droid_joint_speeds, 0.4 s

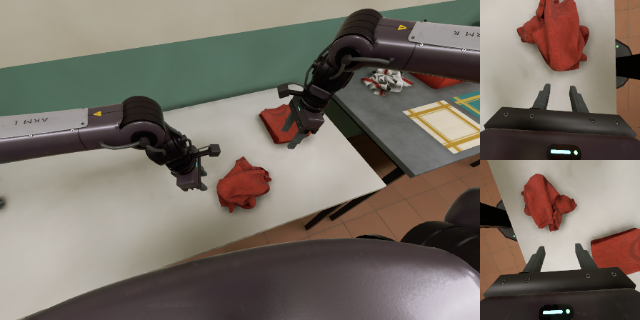R joints 125 59 -124 111 -69 23 57, 458 -237 211, 2 24 -97, 100 -8 0, 60. L joints 97 35 -104 118 -65 -2 76, 405 46 127, 7 -22 -97, -99 9 -9, 38. Torso joints 737. Base. Head -11 56. Camera 125 -16 636, 54 -11 -83, -20 -98 0

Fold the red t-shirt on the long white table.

[0.00, 0.05, -0.05, -0.14, -0.04, 0.16, -0.44, 0.45, -0.23, -0.12, -0.03, -0.05, 0.09, -0.15, 0.34, 0.63, 0.000, 0.000, 0.000, 0.000, 0.00, 0.00]
